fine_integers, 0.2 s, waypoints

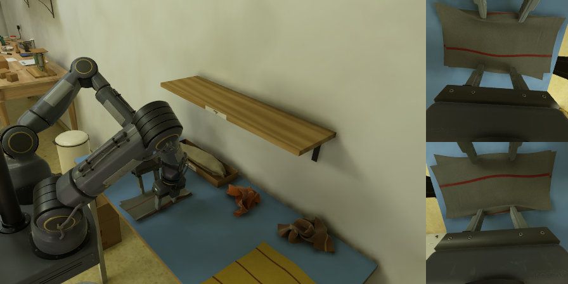R 425 -140 25, 0 25 -97, 100 0 0, 60. L 426 -28 25, 0 -24 -97, -100 0 0, 60. Base. Camera -74 -911 784, 60 64 -48, 75 -66 6
42455,-14040,2518,-20865,-20909,-2622,5953,42561,-2783,2463,20934,-20841,2534,5959,0,0,0

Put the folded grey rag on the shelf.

42349,-13486,1562,-21064,-21109,-2271,5253,42440,-3321,1409,21094,-21011,2324,5359,-4,6,1
